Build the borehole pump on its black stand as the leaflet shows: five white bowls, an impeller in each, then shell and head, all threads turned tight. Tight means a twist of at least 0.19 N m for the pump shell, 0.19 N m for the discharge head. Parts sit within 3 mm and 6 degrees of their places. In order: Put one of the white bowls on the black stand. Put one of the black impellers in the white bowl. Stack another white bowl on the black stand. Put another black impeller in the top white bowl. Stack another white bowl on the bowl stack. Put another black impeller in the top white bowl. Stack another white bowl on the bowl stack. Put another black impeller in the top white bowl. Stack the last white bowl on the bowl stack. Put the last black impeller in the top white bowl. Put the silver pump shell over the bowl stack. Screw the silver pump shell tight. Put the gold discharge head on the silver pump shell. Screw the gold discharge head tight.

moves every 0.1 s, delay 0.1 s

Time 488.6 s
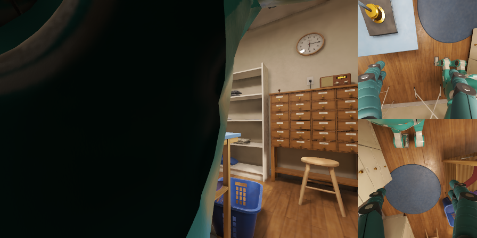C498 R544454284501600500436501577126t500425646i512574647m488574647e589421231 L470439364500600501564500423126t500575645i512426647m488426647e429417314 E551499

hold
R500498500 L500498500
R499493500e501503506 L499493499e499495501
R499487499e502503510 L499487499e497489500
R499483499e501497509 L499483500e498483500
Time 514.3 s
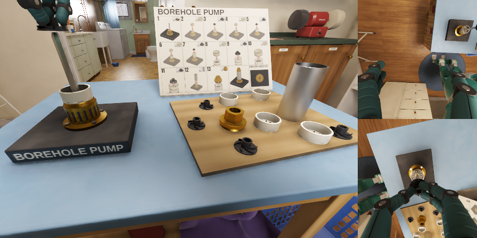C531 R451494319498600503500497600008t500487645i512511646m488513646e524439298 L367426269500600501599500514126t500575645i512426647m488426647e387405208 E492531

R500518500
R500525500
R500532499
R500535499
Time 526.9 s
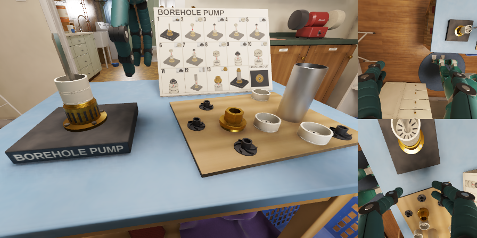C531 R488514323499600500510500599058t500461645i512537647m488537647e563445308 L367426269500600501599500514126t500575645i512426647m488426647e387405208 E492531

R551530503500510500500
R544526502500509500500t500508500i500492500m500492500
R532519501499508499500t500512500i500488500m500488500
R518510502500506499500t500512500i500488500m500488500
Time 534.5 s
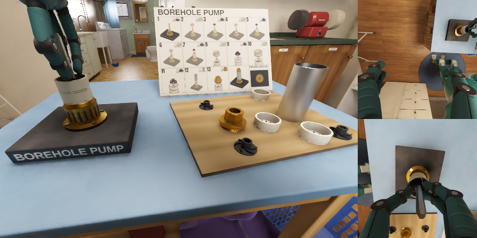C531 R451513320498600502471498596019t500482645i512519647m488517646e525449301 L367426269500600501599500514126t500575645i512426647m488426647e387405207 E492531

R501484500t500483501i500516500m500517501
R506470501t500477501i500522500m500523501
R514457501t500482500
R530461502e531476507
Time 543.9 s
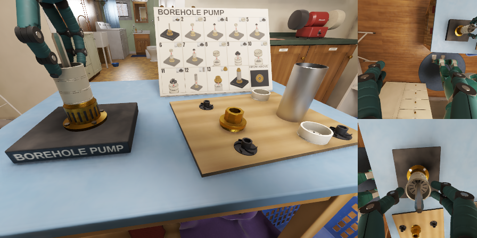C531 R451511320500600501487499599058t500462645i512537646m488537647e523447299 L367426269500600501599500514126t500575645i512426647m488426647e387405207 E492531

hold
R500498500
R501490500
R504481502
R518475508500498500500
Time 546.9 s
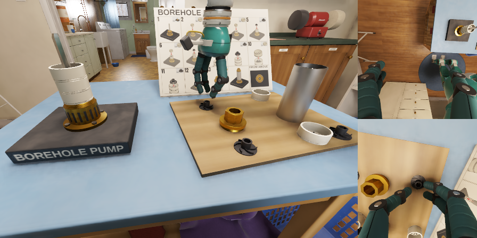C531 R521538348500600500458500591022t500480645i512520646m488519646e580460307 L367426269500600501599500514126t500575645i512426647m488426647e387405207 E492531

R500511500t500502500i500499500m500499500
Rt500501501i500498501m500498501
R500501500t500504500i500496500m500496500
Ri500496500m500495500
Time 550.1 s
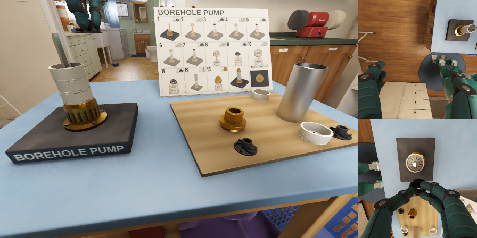C531 R459491322501600500485500599008t500487645i512514646m488512646e530437301 L367426269500600501599500514126t500575645i512426647m488426647e387405207 E492531

R495496498500502501500
hold
hold
hold
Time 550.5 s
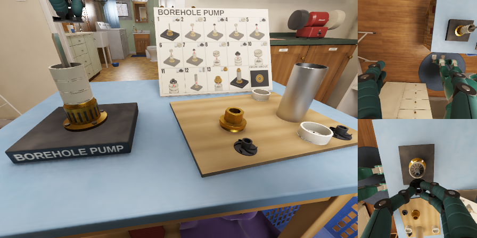C531 R458490321500600500486500599008t500487645i512514646m488512646e529437300 L367426269500600501599500514126t500575645i512426647m488426647e387405207 E492531

R492502498501496499500
R484503496502492499500
R484504496502492499500
R488505497502495500500
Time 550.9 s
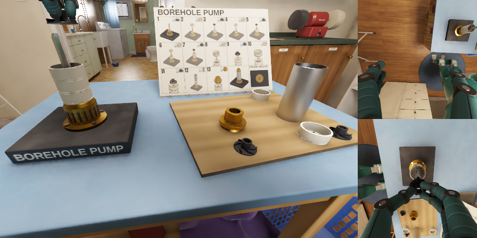C531 R453491320501600502479499598008t500487645i512514646m488512646e524438298 L367426269500600501599500514126t500575645i512426647m488426647e387405207 E492531

R494505499501497500500
R498506500e497501499
R500507500e501500500
R500508499
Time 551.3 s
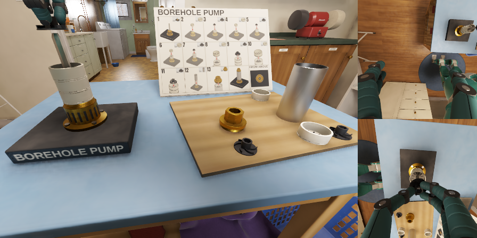C531 R451494319501600503475498597008t500487645i512514646m488512646e522439297 L367426269500600501599500514126t500575645i512426647m488426647e387405207 E492531

R500512500
R500519500
R500523500
R500525499
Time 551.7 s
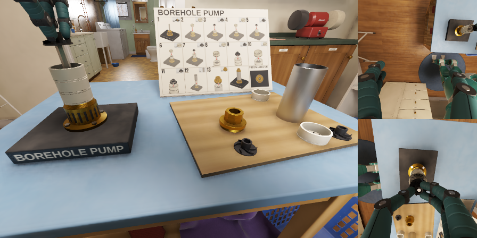C531 R451502320501600503475498597008t500487645i512514646m488512646e522443298 L367427269500600501599500514126t500575645i512426647m488426647e387405207 E492531

R500520499
R500512499
R500506499
Ri500492497m500492496
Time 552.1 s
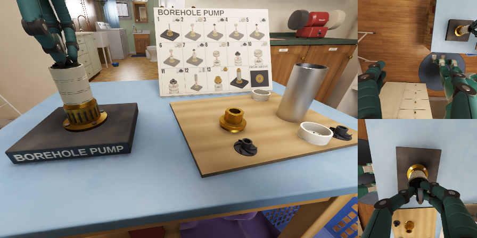C531 R451508319501600503475497597008t500487645i512514646m488512647e523446299 L367427269500600501599500514126t500575645i512426647m488426647e387405207 E492531

hold
hold
Rt500504499i500496499m500496499
Rt500499500i500500501m500500501
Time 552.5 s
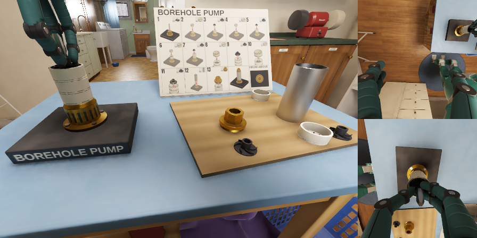C531 R451508319501600503475497597008t500487645i512514646m488512646e523446299 L367427269500600501599500514126t500575645i512426647m488426647e387405207 E492531

Rt500498500i500502500m500501500
Rt500497500i500503500m500502500
Rt500496499i500504499m500503499
Rt500497500m500503500
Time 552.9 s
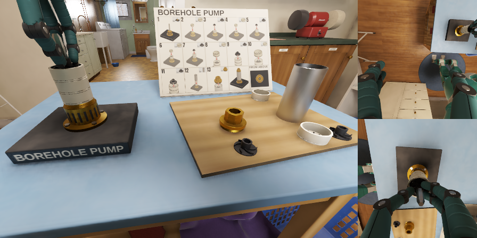C531 R451508319501600503475498597014t500485645i512516647m488515647e523446299 L367427269500600501599500514126t500575645i512426647m488426647e387405207 E492531

Rm500503500
Ri500499500
R501494501t500491500i500507500m500509500
R502484502t500482500i500516500m500517500
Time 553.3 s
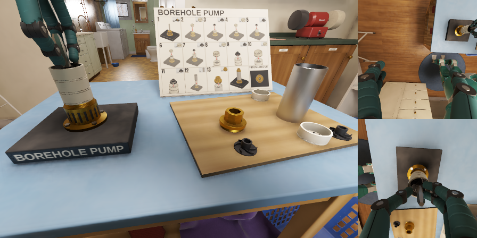C531 R451508319501600503475498597019t500482645i512518646m488518647e523446299 L367427269500600501599500514126t500575645i512426647m488426647e387405207 E492531

R513478506t500476500i500523500m500523500e514485503
R532478513500501500500e531482510
R547486518t500489500e545489515
R554499522499502500500e551497515
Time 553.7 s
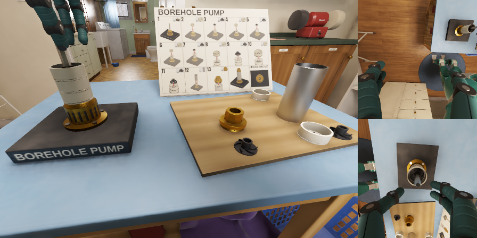C531 R461498323501600503476497597062t500460645i512539646m488539647e535439303 L367426269500600501599500514126t500575645i512426647m488426647e387405207 E492531

R556510522499503500500e551503513
R556515522499503500500e551505509
R556516522500504500500e550505505
R556517522500504500500
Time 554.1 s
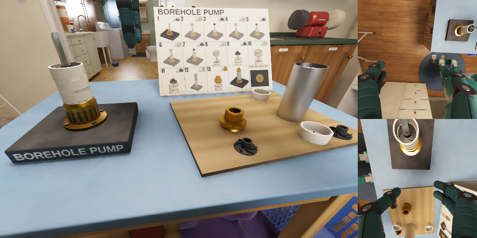C531 R485503333500600502480498598067t500457645i512542646m488541647e558441307 L367426269500600501599500514126t500575645i512426647m488426647e387405207 E492531

R556517522499504500500
R555516522499504500500
R555517522499504499500e538507494
R556517522500504499500e536505492
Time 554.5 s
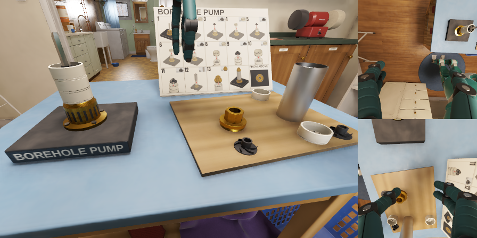C531 R510510343500600501486499599067t500457645i512542646m488541647e577445306 L367426269500600501599500514126t500575645i512426647m488426647e387405207 E492531

R556517522500504500500
R556517522500504500500
R556516522500504500500
R555516522500504500500
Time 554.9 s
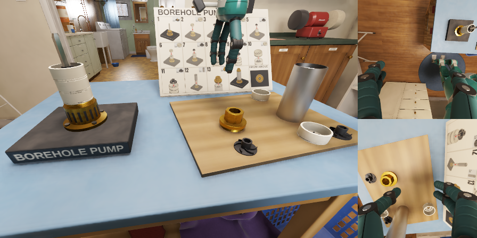C531 R535518352500600501493499600067t500457645i512542646m488541647e591450302 L367426269500600501599500514126t500575645i512426647m488426647e387405207 E492531

R554516522500503500500e518507493
R554516521500503499500e514507494
R546514518500503499500e510507495
R533509513500503500500
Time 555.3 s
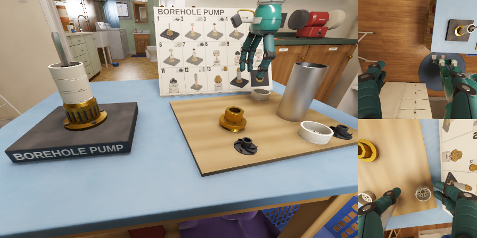C531 R559525362500600500498500600067t500457645i512542646m488541647e598453299 L367426269500600501599500514126t500575645i512426647m488426647e387405207 E492531

R519506507
R507502503
hold
hold
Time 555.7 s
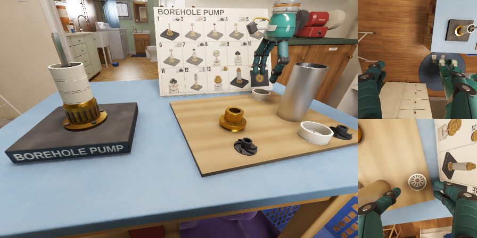C531 R566527365500600500500500600067t500457645i512542646m488541647e599454299 L367426269500600501599500514126t500575645i512426647m488426647e387405207 E492531

hold
hold
R501506500t500502500i500499500m500499500
R501513499t500506500i500496500m500496500
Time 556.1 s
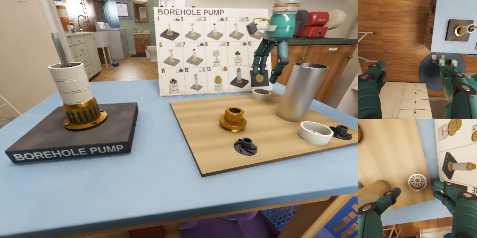C531 R566529365500600500500500600066t500458645i512541646m488541647e599455299 L367426269500600501599500514126t500575645i512426647m488426647e387405208 E492531

R501522499t500502500i500499500m500499500
R501526500t500505500i500495500m500495500
R501524500t500501500i500498500m500498500
R500516500t500504500i500497500m500497500
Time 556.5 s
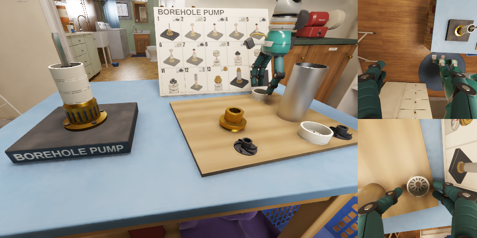C531 R567539364500600500500500600059t500462645i512538646m488538647e598460300 L367426269500600501599500514126t500575645i512426647m488426647e387405207 E492531

R500508499i500497500m500497500
R500502500t500511500i500489500m500489500
Rt500503500i500497500m500497500
Rt500507499i500494499m500494499
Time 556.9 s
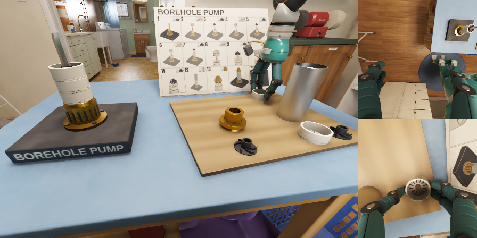C531 R567540364500600500500500600048t500467645i512533646m488532647e598461300 L367426269500600501599500514126t500575645i512426647m488426647e387405207 E492531

Rt500502500i500499500m500498500
Rt500507499i500495499m500495499
Rt500511498i500492499m500492499
Rt500512497i500491498m500491498
Ri500491498m500490498
Ri500491498
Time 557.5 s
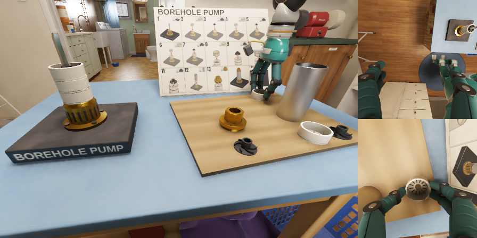C531 R567540364500600500500500600045t500469645i512532646m488531647e598461300 L367426269500600501599500514126t500575645i512426647m488426647e387405208 E492531

hold
hold
R497491499
R491481496
R476474491
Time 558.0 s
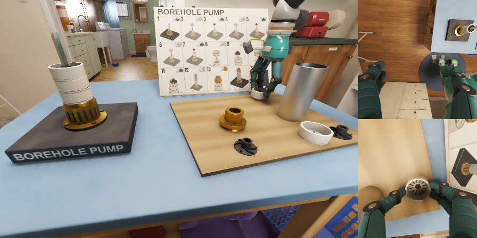C531 R563535363500600500500500600045t500469645i512532646m488531647e598459299 L367426269500600501599500514126t500575645i512426647m488426647e387405207 E492531

R462471485e494481502
R453472482e489481504
R450475480499499500500e485486506
R448477479499498500500e481488507
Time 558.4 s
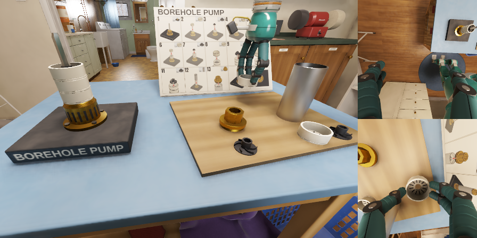C531 R546524356500600500499500600045t500469645i512532646m488531647e594452301 L367426269500600501599500514126t500575645i512426647m488426647e387405208 E492531

R447478479500498500500e478489508
R447479479500498501500e475488508
R448480479499498501500e472489508
R447478480499498500500e467489508
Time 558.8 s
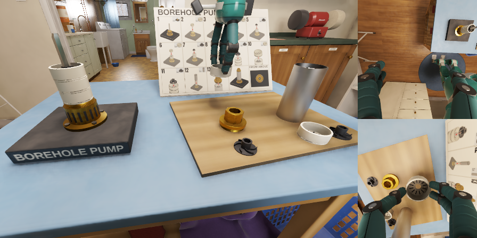C531 R519514345500600500496500600045t500469645i512532646m488531647e583446305 L367426269500600501599500514126t500575645i512426647m488426647e387405207 E492531

R448480479499498500500e466491507
R447478479500498501500e465490505
R447478479500498500500e461489503
R448479479500498500500e459489501
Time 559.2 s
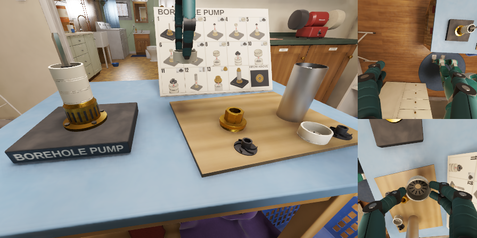C531 R499505337500600500493500600045t500469645i512532646m488531647e567442307 L367426269500600501599500514126t500575645i512426647m488426647e387405208 E492531

R448479479500498500500e457491499
R447479480500497501500e454490496
R448479480
R450479480500498500500
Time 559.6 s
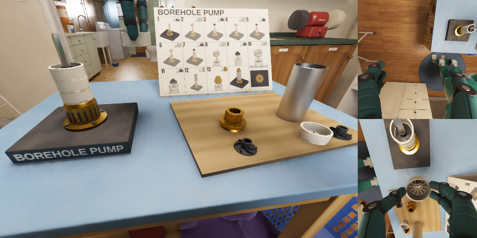C531 R475496328500600500490500599045t500469645i512532646m488531647e547438305 L367426269500600501599500514126t500575645i512426647m488426647e387405207 E492531

R453482481
R463486485500499500500
R476490490500499501500
R489495496500499501500
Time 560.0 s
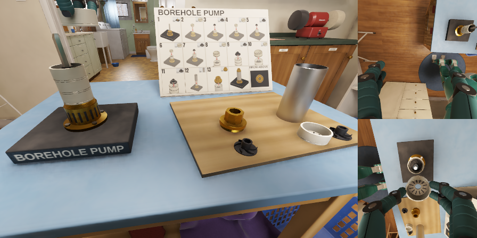C531 R459489321500600500487500599045t500469645i512532646m488531647e531436300 L367427269500600501599500514126t500575645i512426647m488426647e387405207 E492531

hold
hold
R500500500
R498500500
R491502499
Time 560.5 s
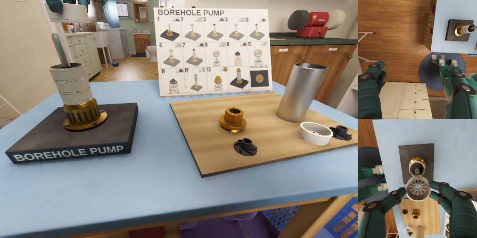C531 R458489321500600500487500599045t500469645i512532646m488531647e529436300 L367427269500600501599500514126t500575645i512426647m488426647e387405207 E492531

R484503497501500499500
R483505497
R487506498
R493506499
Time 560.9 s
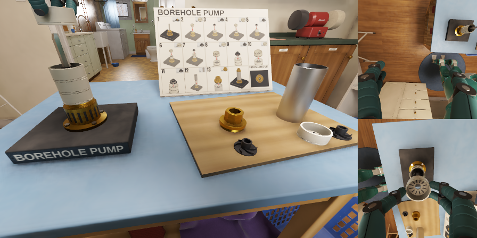C531 R451491320501600500487500599045t500469645i512532646m488531647e522438297 L367427269500600501599500514126t500575645i512426647m488426647e387405207 E492531

R498506500
R500507500
R500508500e500501501
R500512500e501502501
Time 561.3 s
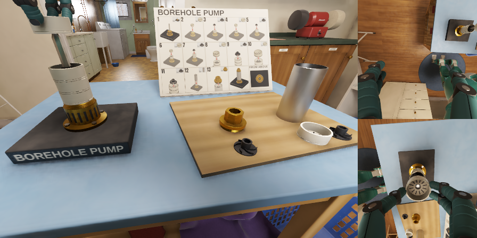C531 R451494320501600501487500599045t500469645i512532646m488531647e521439297 L367426269500600501599500514126t500575645i512426647m488426647e387405207 E492531

R500515499
R500519499
R500523500
R500517500
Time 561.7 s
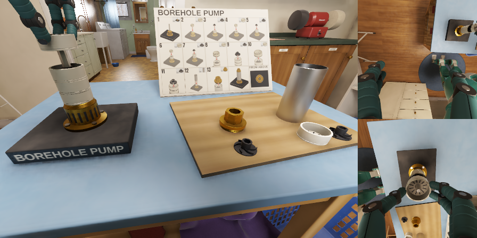C531 R451501320501600501487499599045t500469645i512532646m488531647e522443298 L367427269500600501599500514126t500575645i512426647m488426647e387405207 E492531

R500511500
R500505500
hold
hold
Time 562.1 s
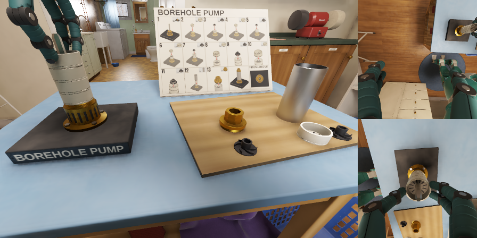C531 R451505320501600501487499599048t500468646i512533646m488533647e522445299 L367427269500600501599500514126t500575645i512426647m488426647e387405207 E492531

Rt500509498i500493499m500493499
Rt500503500i500498500m500498500
Rt500499500i500501500m500501500
Rt500498500i500502500m500502500
Rt500497500i500503500m500503500
Rt500496500i500504500m500504500
Rt500495500i500505500m500504500
Ri500502500
Ri500501500
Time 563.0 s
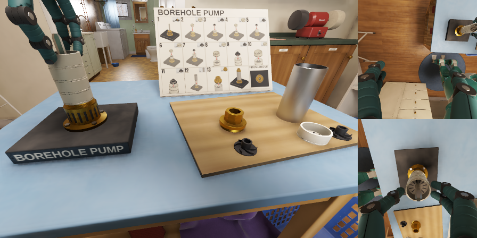C531 R451505320501600501487499599058t500462645i512537646m488537647e522445299 L367427269500600501599500514126t500575645i512426647m488426647e387405207 E492531

hold
R500498500
R503490499
R509482498500499500500
